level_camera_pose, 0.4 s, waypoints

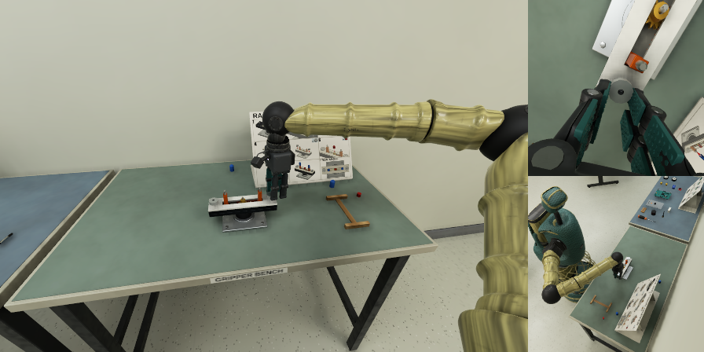R 39 392 542, 0 100 1, -31 0 95, 25. Head -14 32. Camera 488, 0 53 85, 100 0 0
R510598385500600501469500595025 E500500

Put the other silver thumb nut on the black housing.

R509598382500600500549500587001
